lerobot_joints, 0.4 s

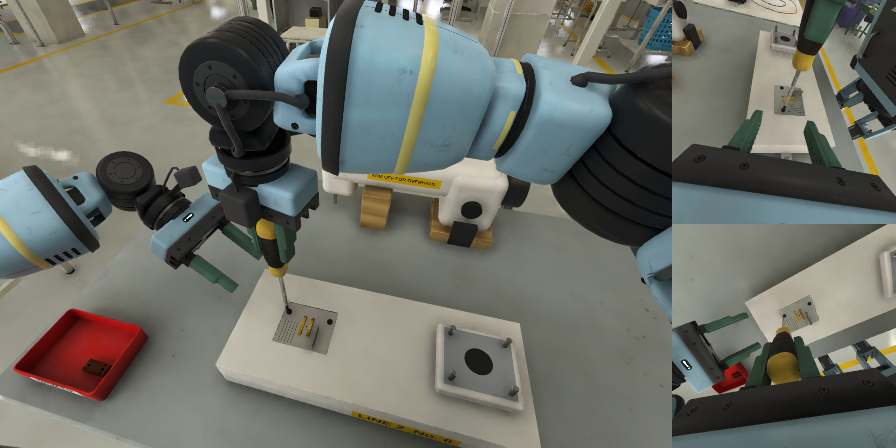R joints 120 -5 -86 81 -80 94 108, 416 113 230, 0 1 -100, -37 -93 -1, 29. L joints 81 55 -67 94 131 -75 100, 446 182 138, -27 -81 -52, -95 31 1, 59. Torso joints 460. Base. Head 6 45. Camera 162 8 529, 71 7 -70, 10 -99 0
{"right_j1.pos": 120.4, "right_j2.pos": -5.0, "right_j3.pos": -86.3, "right_j4.pos": 80.9, "right_j5.pos": -80.2, "right_j6.pos": 93.8, "right_j7.pos": 108.2, "right_grip.pos": 26, "left_j1.pos": 80.8, "left_j2.pos": 54.8, "left_j3.pos": -66.6, "left_j4.pos": 94.4, "left_j5.pos": 130.8, "left_j6.pos": -75.3, "left_j7.pos": 100.4, "left_grip.pos": 53, "t1.pos": 459.5, "forward.pos": 0.0, "left.pos": 0.0, "turn_left.pos": 0.0, "pan.pos": 5.8, "tilt.pos": 44.6}

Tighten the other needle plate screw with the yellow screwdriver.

{"right_j1.pos": 118.5, "right_j2.pos": -5.1, "right_j3.pos": -84.2, "right_j4.pos": 80.8, "right_j5.pos": -82.3, "right_j6.pos": 96.1, "right_j7.pos": 54.1, "right_grip.pos": 0, "left_j1.pos": 80.8, "left_j2.pos": 54.8, "left_j3.pos": -66.6, "left_j4.pos": 94.4, "left_j5.pos": 130.8, "left_j6.pos": -75.3, "left_j7.pos": 100.4, "left_grip.pos": 53, "t1.pos": 459.6, "forward.pos": 0.0, "left.pos": 0.0, "turn_left.pos": 0.0, "pan.pos": 5.8, "tilt.pos": 44.6}
